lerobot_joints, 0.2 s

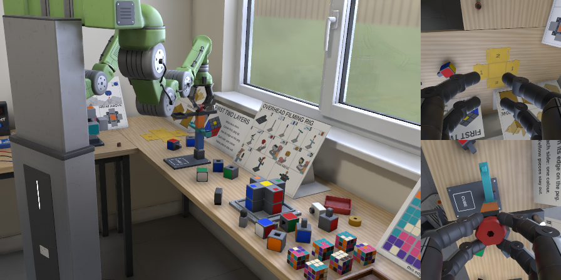R joints -18 32 56 29 109 161 162, 601 -23 253, 0 1 -100, 83 -56 -1, 16, tips 19 -16 145, 18 15 146, -18 14 145, -18 -14 145. L joints 15 -3 89 46 121 147 -12, 565 328 309, 33 9 -94, 42 88 23, 26, tips 19 21 146, 18 -21 146, -18 -21 147, -18 21 146. Torso joints 666. Base. Camera -825 -1107 680, 77 56 -31, 59 -81 3
{"right_j1.pos": -18.4, "right_j2.pos": 31.8, "right_j3.pos": 55.9, "right_j4.pos": 29.5, "right_j5.pos": 109.4, "right_j6.pos": 160.5, "right_j7.pos": 161.9, "right_grip.pos": 12, "right_thumb_x.pos": 18.9, "right_thumb_y.pos": -16.3, "right_thumb_z.pos": 145.4, "right_index_x.pos": 18.4, "right_index_y.pos": 15.2, "right_index_z.pos": 145.5, "right_middle_x.pos": -18.4, "right_middle_y.pos": 13.9, "right_middle_z.pos": 144.9, "right_ring_x.pos": -18.4, "right_ring_y.pos": -13.5, "right_ring_z.pos": 145.1, "left_j1.pos": 14.9, "left_j2.pos": -2.7, "left_j3.pos": 88.8, "left_j4.pos": 46.1, "left_j5.pos": 120.8, "left_j6.pos": 146.5, "left_j7.pos": -11.6, "left_grip.pos": 21, "left_thumb_x.pos": 18.6, "left_thumb_y.pos": 21.0, "left_thumb_z.pos": 146.1, "left_index_x.pos": 18.4, "left_index_y.pos": -21.3, "left_index_z.pos": 146.5, "left_middle_x.pos": -18.4, "left_middle_y.pos": -21.3, "left_middle_z.pos": 146.7, "left_ring_x.pos": -18.4, "left_ring_y.pos": 20.8, "left_ring_z.pos": 146.2, "t1.pos": 666.1, "forward.pos": 0.0, "left.pos": 0.0, "turn_left.pos": 0.0}

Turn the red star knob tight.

{"right_j1.pos": -18.4, "right_j2.pos": 32.1, "right_j3.pos": 56.0, "right_j4.pos": 29.1, "right_j5.pos": 109.4, "right_j6.pos": 160.5, "right_j7.pos": 161.4, "right_grip.pos": 1, "right_thumb_x.pos": 18.4, "right_thumb_y.pos": -10.4, "right_thumb_z.pos": 142.9, "right_index_x.pos": 18.9, "right_index_y.pos": 4.6, "right_index_z.pos": 142.0, "right_middle_x.pos": -17.9, "right_middle_y.pos": 6.3, "right_middle_z.pos": 142.3, "right_ring_x.pos": -17.9, "right_ring_y.pos": -4.5, "right_ring_z.pos": 142.1, "left_j1.pos": 14.9, "left_j2.pos": -2.7, "left_j3.pos": 88.8, "left_j4.pos": 46.1, "left_j5.pos": 120.8, "left_j6.pos": 146.5, "left_j7.pos": -11.6, "left_grip.pos": 21, "left_thumb_x.pos": 18.6, "left_thumb_y.pos": 21.4, "left_thumb_z.pos": 145.6, "left_index_x.pos": 18.4, "left_index_y.pos": -21.3, "left_index_z.pos": 147.0, "left_middle_x.pos": -18.4, "left_middle_y.pos": -21.2, "left_middle_z.pos": 146.7, "left_ring_x.pos": -18.4, "left_ring_y.pos": 20.6, "left_ring_z.pos": 145.8, "t1.pos": 666.2, "forward.pos": 0.0, "left.pos": -0.2, "turn_left.pos": 0.0}
